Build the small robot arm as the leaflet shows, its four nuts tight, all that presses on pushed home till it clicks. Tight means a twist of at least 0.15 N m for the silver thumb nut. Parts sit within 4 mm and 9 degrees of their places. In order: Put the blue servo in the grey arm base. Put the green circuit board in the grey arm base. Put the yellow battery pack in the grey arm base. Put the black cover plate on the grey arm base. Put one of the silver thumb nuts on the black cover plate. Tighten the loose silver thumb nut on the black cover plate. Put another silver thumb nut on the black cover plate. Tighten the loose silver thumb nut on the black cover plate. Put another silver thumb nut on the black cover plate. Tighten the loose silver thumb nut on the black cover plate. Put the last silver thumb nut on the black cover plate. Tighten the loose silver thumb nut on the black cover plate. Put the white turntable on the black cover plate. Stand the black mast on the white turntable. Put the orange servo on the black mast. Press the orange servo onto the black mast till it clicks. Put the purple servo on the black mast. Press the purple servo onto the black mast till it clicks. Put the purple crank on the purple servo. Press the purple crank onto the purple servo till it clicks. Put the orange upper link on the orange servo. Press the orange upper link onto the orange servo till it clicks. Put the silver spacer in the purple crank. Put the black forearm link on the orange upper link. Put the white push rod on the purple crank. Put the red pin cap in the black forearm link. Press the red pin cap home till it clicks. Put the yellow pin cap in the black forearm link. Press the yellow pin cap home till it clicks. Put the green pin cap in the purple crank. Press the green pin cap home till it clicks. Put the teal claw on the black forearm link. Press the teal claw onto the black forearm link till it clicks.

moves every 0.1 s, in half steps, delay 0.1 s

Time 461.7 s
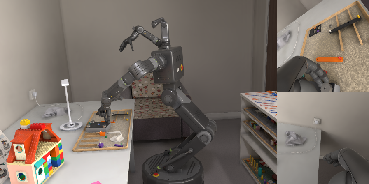C515 R467560867489591460404500528096t515488623i521606624m504606625r487607622l472604602e557562903 L434666695500600499538499407017t515471624i524439625m506439625r490460561l479460555e495572643

Lr500499497l500499498
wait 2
Lt500488497r500499499l500499499
L500496503
hold
Lr499499499
hold
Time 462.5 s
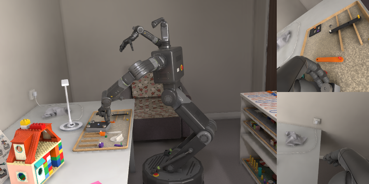C515 R467560867489591460404500528096t515488623i521606624m504606625r487607622l472604602e557562903 L434666695501600499538499407017t515472624i524439625m506439625r490458556l478459551e495572643

hold
L499496501500514500500
L499496501500530500500
L499498501500538500500
L499498501500540500500t500486496i499507498r500499500
L500496503500540500500t500484495m500507497
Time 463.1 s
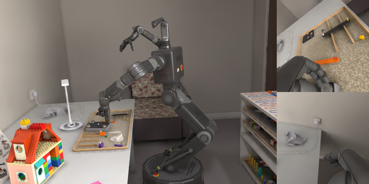C515 R467560867489591460404500528096t515488623i521606624m504606625r487607622l472604602e557562903 L434666695500600499519499402017t516472624i524439625m506440625r490458556l478458551e493573644

L499496501500538500500t500482495i498508498
L499498501500538500500i498508497
L499496501500540500500t499482495
L500496503499540501500
L499498501499540501500
